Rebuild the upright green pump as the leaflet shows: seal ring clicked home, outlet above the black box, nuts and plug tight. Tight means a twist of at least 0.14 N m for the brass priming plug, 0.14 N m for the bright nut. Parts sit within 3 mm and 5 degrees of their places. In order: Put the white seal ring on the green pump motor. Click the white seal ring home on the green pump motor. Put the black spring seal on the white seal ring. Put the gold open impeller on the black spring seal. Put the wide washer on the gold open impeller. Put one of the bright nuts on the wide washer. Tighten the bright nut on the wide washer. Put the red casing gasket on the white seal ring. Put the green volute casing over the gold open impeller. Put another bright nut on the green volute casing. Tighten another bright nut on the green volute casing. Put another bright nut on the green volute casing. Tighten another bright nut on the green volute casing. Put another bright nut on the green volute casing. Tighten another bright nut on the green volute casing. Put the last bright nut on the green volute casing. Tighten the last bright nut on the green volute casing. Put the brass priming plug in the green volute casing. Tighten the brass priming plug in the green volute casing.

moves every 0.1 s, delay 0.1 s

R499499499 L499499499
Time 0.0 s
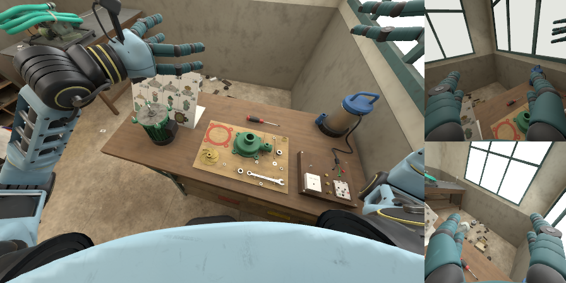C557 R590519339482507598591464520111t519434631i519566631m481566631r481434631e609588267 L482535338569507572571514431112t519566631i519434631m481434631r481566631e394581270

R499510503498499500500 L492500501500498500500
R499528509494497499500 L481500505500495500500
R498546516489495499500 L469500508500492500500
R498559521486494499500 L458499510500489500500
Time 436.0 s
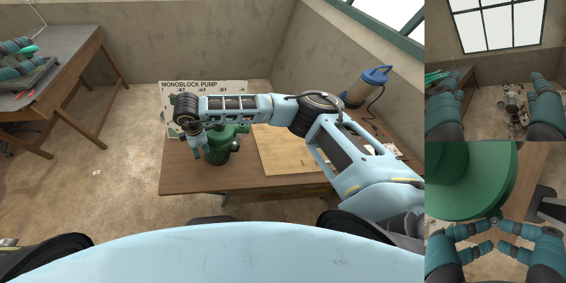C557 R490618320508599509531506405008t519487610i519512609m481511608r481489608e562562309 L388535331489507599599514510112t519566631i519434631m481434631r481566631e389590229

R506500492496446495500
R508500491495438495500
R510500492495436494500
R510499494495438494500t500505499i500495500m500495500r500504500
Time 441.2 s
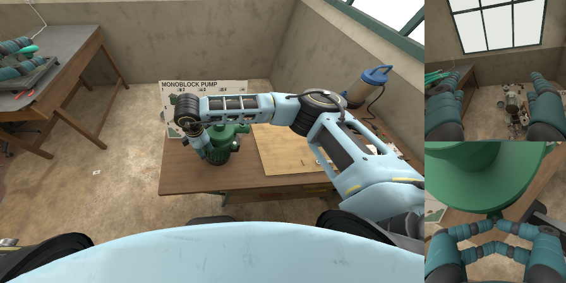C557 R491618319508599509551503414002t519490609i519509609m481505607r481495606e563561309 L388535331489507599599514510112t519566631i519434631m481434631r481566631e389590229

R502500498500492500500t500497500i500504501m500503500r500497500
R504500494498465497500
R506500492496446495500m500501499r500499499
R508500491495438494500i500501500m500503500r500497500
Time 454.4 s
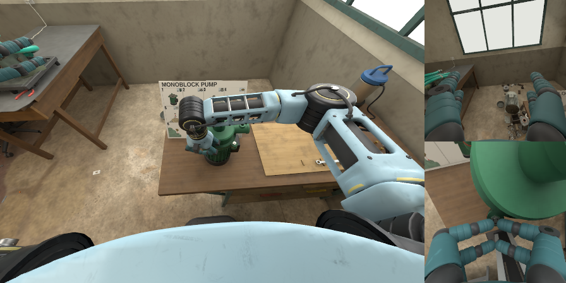C557 R494619317508599509598494480003t519491609i519510610m481506608r481493608e566558309 L388535331489507599599514510112t519566631i519434631m481434631r481566631e389591229

R495500502503539504500t500516484i500477473m500479476r500521476
R493500504504555505500m500480478r500520478
R493500505505562506500m500481479
R494500507506564506500i500477474r500519479
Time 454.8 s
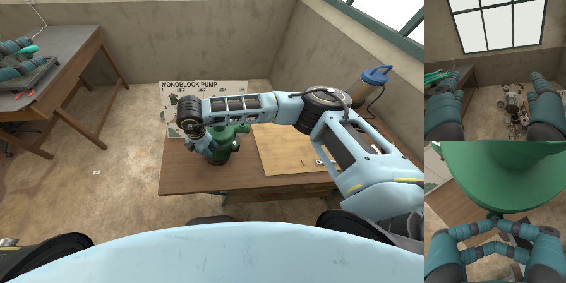C557 R492619318509599509577499436002t519491609i519510609m481504606r481495606e564560309 L388535331489507599599514510112t519566631i519434631m481434631r481566631e389591229

R496500507506562506500t500513488i500481481m500485485r500516485
R498499506504546505500t500505497i500492495m500494496r500506496
Rt500499500i500501500m500501500r500499500
Rt500497500i500503501m500503500r500497500
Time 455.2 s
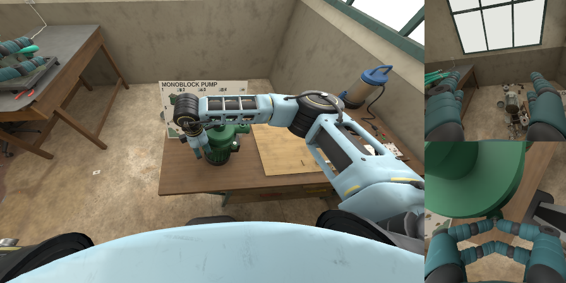C557 R491619320508599509533506406003t519490609i519509609m481505607r481494607e563562308 L388535331489507599599514510112t519566631i519434631m481434631r481566631e389590229

Ri500503500m500502499r500498499
R501500499t500499500m500503500r500497500
Ri500501500m500504501r500497501
Rm500504502r500497502
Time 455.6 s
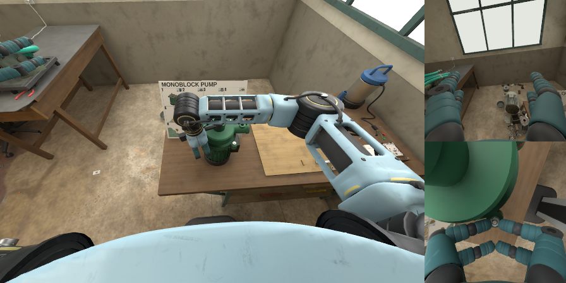C557 R490619320508599509530506405007t519488609i519512609m481509607r481491607e562562308 L388535331489507599599514510112t519566631i519434631m481434631r481566631e389591229

hold
R501499498500497500500r500498501
R502500496499481498500
R504500493497461496500
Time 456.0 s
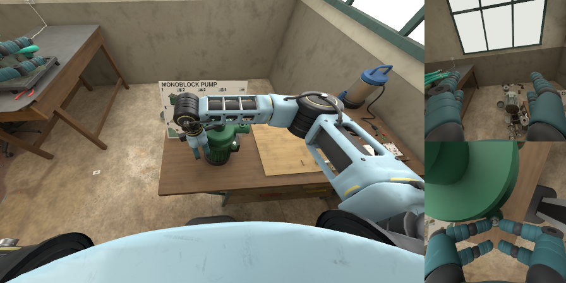C557 R490619320508599509532506405007t519488609i519512609m481511609r481489609e562562308 L388535331489507599599514510112t519566631i519434631m481434631r481566631e389591229

R506500492496446495500
R508499492495438494500
R510499493495436494500
R510499494495438494500t500505500i500495500m500495500r500505500
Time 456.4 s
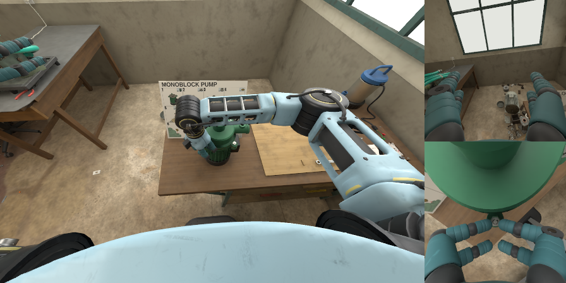C557 R492619318508599509583498444007t519488609i519512609m481512609r481488609e564559309 L388535331489507599599514510112t519566631i519434631m481434631r481566631e389591229

R508499496496455496500
Rt500503500i500495500
R503500498499489499500t500499499i500500499m500495500r500505500
R502501499500499500500t500507494i500489491m500492493r500508493
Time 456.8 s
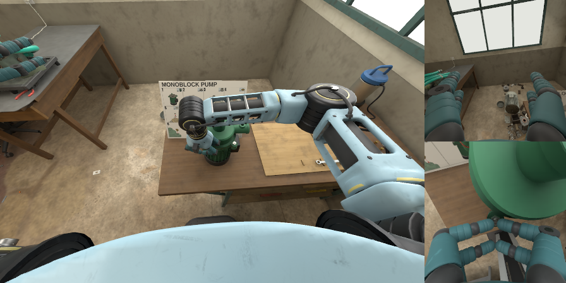C557 R494618317508599509598494479003t519491610i519510610m481507609r481493609e566558309 L388535331489507599599514510112t519566631i519434631m481434631r481566631e389591229

R498501500501518502500t500513489i500481482m500484484r500516484
R495500501503539504500t500517484i500476473m500480475r500521475
R493500503504554505500m500481478r500519478
R493500505505562506500r500519479
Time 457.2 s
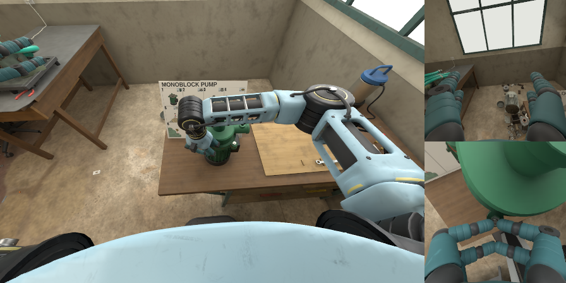C557 R493619317508599509587497451002t519491609i519510609m481504606r481495606e564559309 L388535331489507599599514510112t519566631i519434631m481434631r481566631e389591229

R494500506505564506500t500517483m500482480
R495500507506562506500t500514488i500480481m500485486r500515485
R497500505504546505500t500505496i500492495m500494496r500506496
R499500502503524503500t500499500i500501500m500501500r500499500
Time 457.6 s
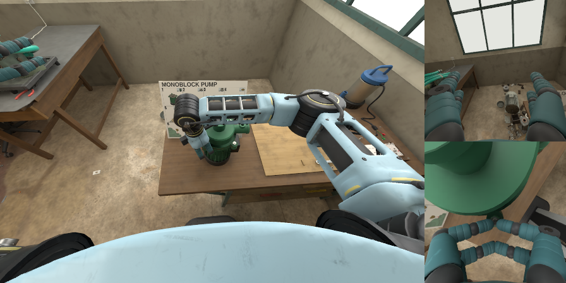C557 R491619319509599509544504410002t519490609i519509609m481505606r481495606e563561309 L388535331489507599599514510112t519566631i519434631m481434631r481566631e389591229

R502500498500492500500t500497500i500504501m500503500r500497500
R504500494498465497500m500502499
R506500492496446495500t500498500
R508500492495438494500i500501500m500503500r500497500
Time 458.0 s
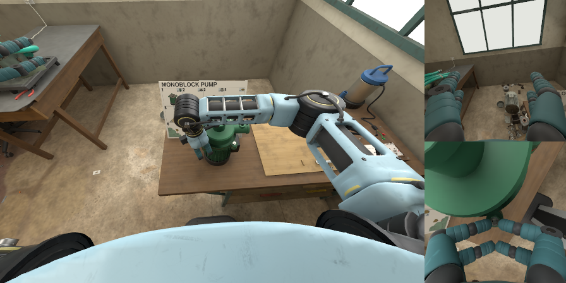C557 R491619319508599509558503419008t519488609i519513610m481507606r481492607e563561309 L388535331489507599599514510112t519566631i519434631m481434631r481566631e389591229

R509500493495436494500m500503501r500497501
R510499494495438494500t500505500i500494499m500498503r500503502
R508499496496455496500r500503502
Rt500505500i500499500r500504502
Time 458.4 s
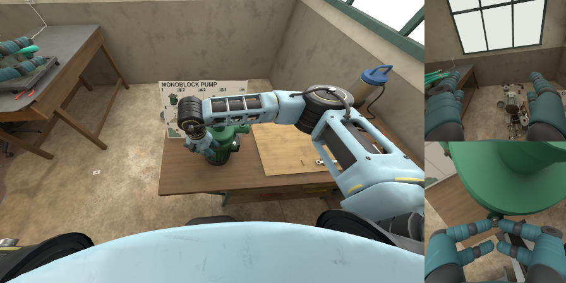C557 R493619317508599510596495471003t519490610i519510610m481508609r481492609e565558309 L388535331489507599599514510112t519566631i519434631m481434631r481566631e389591229

R503500498499489499500t500501499i500499499m500501500r500499500
R502501499500499500500t500507494i500489491m500491492r500509492
R499501500501518502500t500512489i500480481m500483482r500517482
R496500501503539504500t500516484i500476473m500479476r500521476
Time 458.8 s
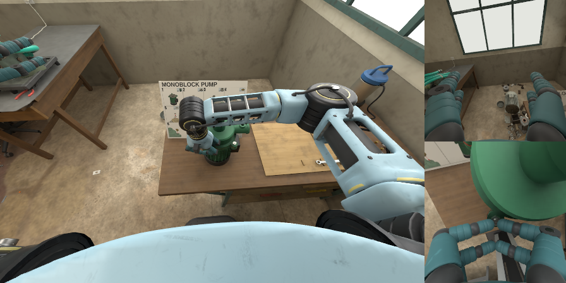C557 R494619317508599509597495476003t519491609i519510609m481505607r481495607e566558309 L388535331489507599599514510112t519566631i519434631m481434631r481566631e389591229

R494500503504554505500m500481478r500519478
R493500505505562506500i500476473m500481479r500519479
R494500506505565506500
R495500507505563506500t500513488i500480481m500485485r500516485
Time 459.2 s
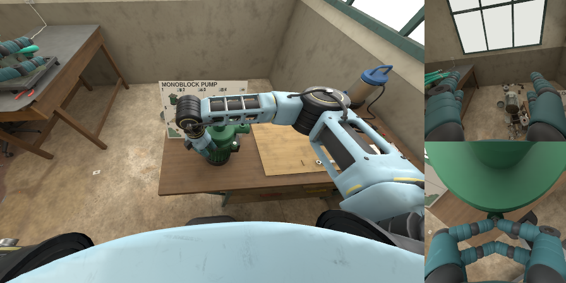C557 R492619318508599509572500430002t519491609i519510609m481504606r481495606e564560309 L388535331489507599599514510112t519566631i519434631m481434631r481566631e389590229

R498500505504546504500t500505497i500492495m500494496r500506496
R500500502503523502500t500499500i500501500m500501500r500499500
R502500497500491500500t500497500i500504501m500503500r500497500
R504500494498465497500i500504500
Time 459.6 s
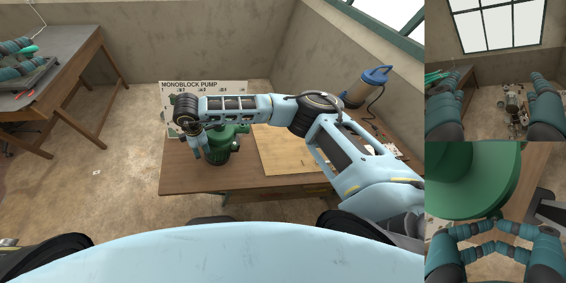C557 R490619320509599509533505406003t519490610i519510609m481506607r481494607e562562308 L388535331489507599599514510112t519566631i519434631m481434631r481566631e389591229

R506500492496447496500t500498500i500502500r500499499
R508500492495439495500
R509500492494436494500m500502501r500497501
R510499494495438494500t500505500i500495500m500497503r500503503
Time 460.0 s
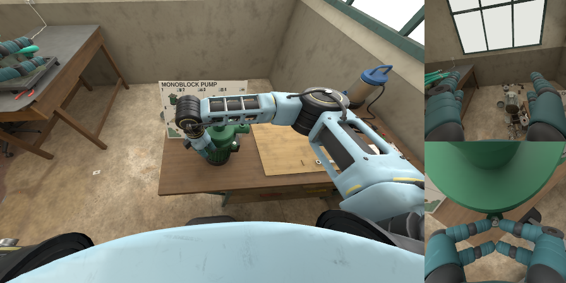C557 R492619318508599509583498444008t519488609i519512609m481508607r481492607e564559309 L388535331489507599599514510112t519566631i519434631m481434631r481566631e389591229

R508499496496455496500m500497502r500503502
R505499497498474498500t500505499i500495500
R503500498499489499500t500503497i500495496m500496497r500504497
R502501499500499500500t500503497
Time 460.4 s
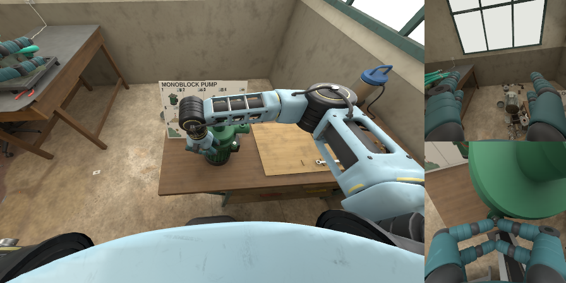C557 R494619317508599509598494480003t519491610i519510610m481506609r481493609e566557309 L388535331489507599599514510112t519566631i519434631m481434631r481566631e389591229

R498501500501519502500t500504497i500493495m500494496r500505496
R495500502503539504500t500505497i500492495m500494496r500506496
R493500503504554505500
R493500505505561506500t500506497i500491494m500494496r500507496
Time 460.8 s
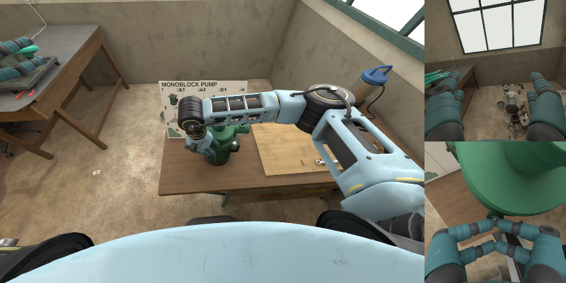C557 R492619317508599509587497451003t519491609i519510609m481505608r481494608e564559309 L388535331489507599599514510112t519566631i519434631m481434631r481566631e389591229

R494500507505564506500t500506496i500491493m500493495r500507495
R495500507505562506500t500505497i500493495m500495496r500505496
R498500506504546504500t500502499i500498499m500498499r500502499
R500500502502524502500t500499500i500501500m500501500r500499500
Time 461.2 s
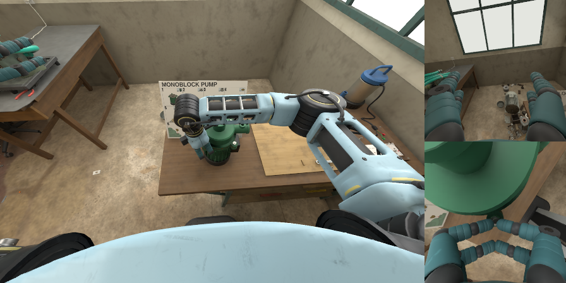C557 R491619320508599509544504410003t519490610i519510609m481506608r481494608e563561309 L388535331489507599599514510112t519566631i519434631m481434631r481566631e389591229

R502501498500492499500t500497499i500504500m500503500r500497500
R504501494498465497500r500497499
R506500492496447496500t500497500i500503500
R508499491495438495500t500499500i500501500m500504500r500497500
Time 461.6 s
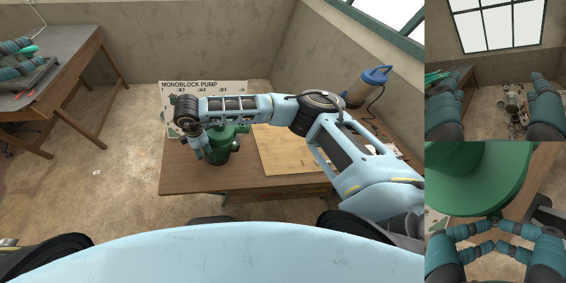C557 R491619319509599509551504414008t519488609i519513609m481508609r481491608e562561309 L388535331489507599599514510112t519566631i519434631m481434631r481566631e389591229

R509499492495435494500i500499500r500497501
R510499494495438494500t500501500
R508499496496455496500
R505499497497474498500
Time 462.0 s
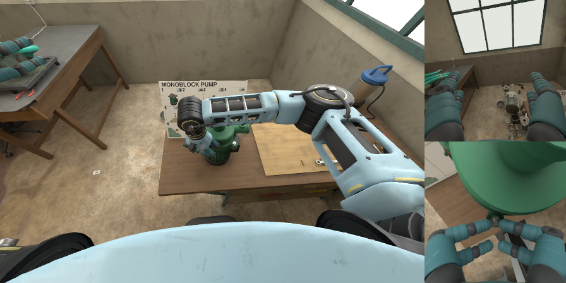C557 R494619317508599509596495471008t519488609i519512609m481512609r481489609e565558309 L388535331489507599599514510112t519566631i519434631m481434631r481566631e389591229

hold
hold
hold
hold
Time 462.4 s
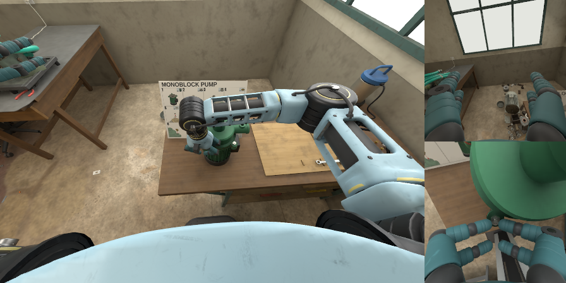C557 R494619317508599509598494481007t519488609i519512609m481512609r481488609e566557309 L388535331489507599599514510112t519566631i519434631m481434631r481566631e389591229

Rt500505500i500495500m500495500r500505500
R502500499
Rt500505500i500495500r500505500
R501501500501503500500t500499500i500500499m500495500r500505500
R498501501502520501500t500507494i500489491m500492493r500509493
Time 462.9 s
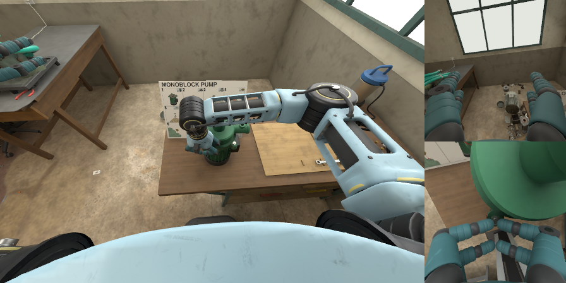C557 R494619317508599509598494480003t519491610i519510610m481508609r481493609e566557309 L388535331489507599599514510112t519566631i519434631m481434631r481566631e389591229

R496501502503539503500t500513488i500481481m500484484r500516483
R493501504504554505500t500517483i500476473m500479475r500521474
R493500505505561506500m500480478r500519477
R494500507506564507500
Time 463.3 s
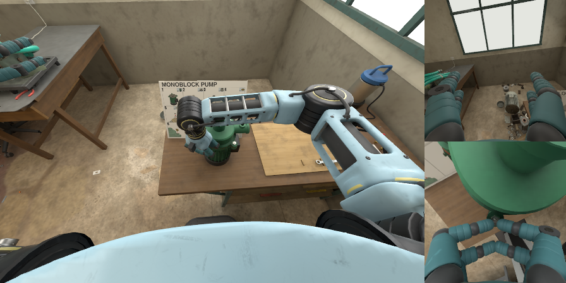C557 R492619318509599509582498443002t519491609i519510609m481505606r481496607e564559309 L388535331489507599599514510112t519566631i519434631m481434631r481566631e389591229

R496500507506562506500t500514487i500480481m500485485r500516484
R498500506504546505500t500505496i500492495m500494496r500506495
R500500503502524503500t500499500i500501500m500501500r500499500
R502500498500492500500t500497500i500504501m500503500r500497500
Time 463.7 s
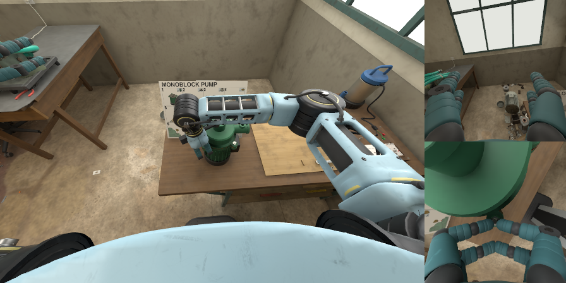C557 R491619320509599509539505408003t519490610i519510609m481505607r481495607e562561309 L388535331489507599599514510112t519566631i519434631m481434631r481566631e389590229

R504500494498465497500
R506500491496446495500
R508500491495438494500i500501500m500503500r500497500
R509499492494436494500m500503501r500496501
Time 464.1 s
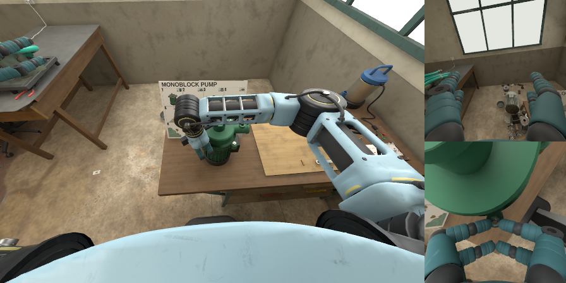C557 R491619318508599509565502424009t519488610i519513610m481508607r481492607e563560309 L388535331489507599599514510112t519566631i519434631m481434631r481566631e389591229

R510499494495438494500t500506499i500494499m500497502r500503502
R508499496496455496500m500497502r500503501
Ri500495500r500504501
R503500498499489499500t500501499i500499499m500501500r500500499
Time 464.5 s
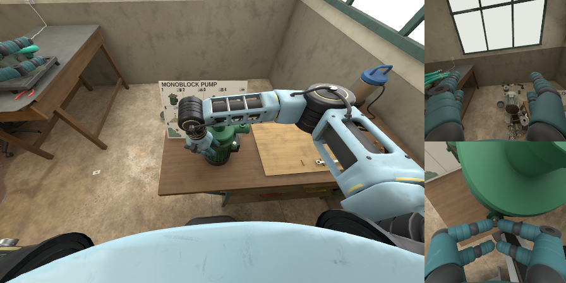C557 R493619317508599509596495471003t519491610i519510610m481508608r481492609e565558309 L388535331489507599599514510112t519566631i519434631m481434631r481566631e389591229

R502501499500499500500t500507494i500489490m500491492r500509492
R499501500501519502500t500513488i500481481m500483483r500517483
R495501502503539504500t500516483i500476472m500479476r500521476
R493500503504554505500i500477473m500481479r500519479
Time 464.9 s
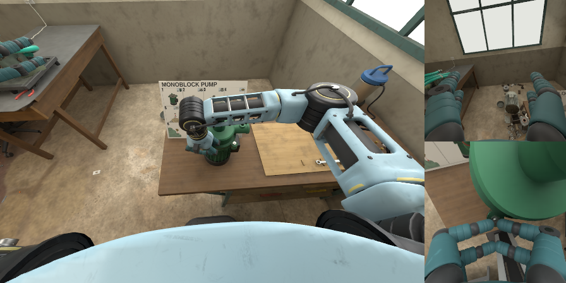C557 R494619317508599509595495471002t519491609i519510609m481505606r481495606e565558309 L388535331489507599599514510112t519566631i519434631m481434631r481566631e389591229

R493500505505562506500t500517483i500476473m500481479
R494500507505565506500r500519480
R496500507506562506500t500514488i500480481m500484485r500515485
R498500505505546504500t500505497i500492495m500494496r500506496
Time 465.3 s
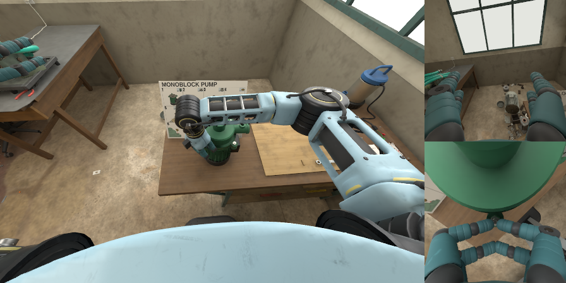C557 R491619319508599508558502418002t519491609i519510609m481505606r481496606e563561309 L388535331489507599599514510112t519566631i519434631m481434631r481566631e389591229

R500500502503523503500t500499500i500501500m500501500r500499500
R502500498500492500500t500497499i500504500m500503499r500497499
R504500494497465497500m500502499r500498499
R506500492496447495500i500502500
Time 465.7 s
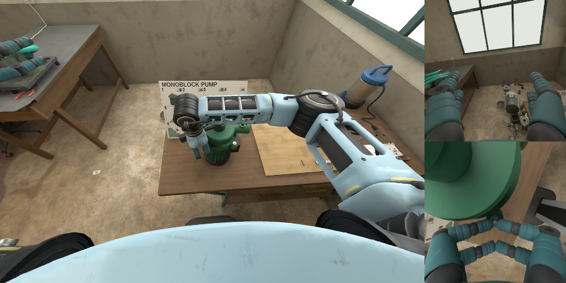C557 R491619320508599509539505408006t519489609i519511609m481508607r481493607e563561309 L388535331489507599599514510112t519566631i519434631m481434631r481566631e389591229

R508500491495438494500m500503501r500497501
R509500492495435494500m500503502r500496502
R510499494495438495500t500505500i500495500m500497502r500503502
R508499496496455496500m500497502r500503502
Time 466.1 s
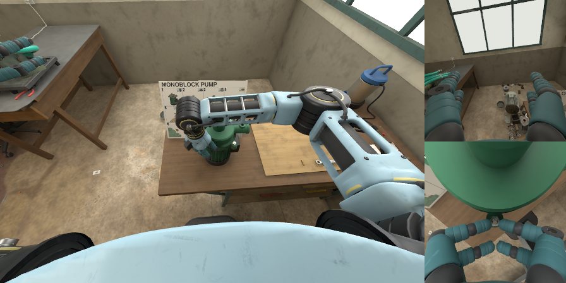C557 R493619317508599510587497451008t519488609i519512609m481510608r481490607e565558309 L388535331489507599599514510112t519566631i519434631m481434631r481566631e389591229

Rt500505500i500495500m500496501r500504501
Rt500500499i500499499m500501500r500499500
R501501499500499500500t500506494i500489491m500491492r500509492
R498501500501518502500t500512489i500481481m500483483r500517483
